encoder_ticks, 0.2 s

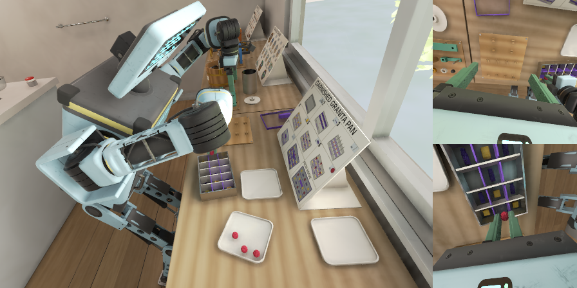R joints 140 -2 -104 108 -66 72 -5, 314 66 78, -16 -5 -99, -95 -27 17, 17. L joints 155 65 -94 121 -64 105 -121, 391 301 257, 1 0 -100, 0 -100 0, 110. Torso joints 339. Base. Camera 527 -634 659, -21 77 -60, 98 16 -13
3641,2030,859,3274,1297,2862,1995,17,3815,2784,981,3427,1321,3241,676,110,339,0,0,2048

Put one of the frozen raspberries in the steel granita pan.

3640,2031,859,3274,1295,2861,1994,14,3815,2784,981,3427,1321,3241,676,110,339,0,0,2048
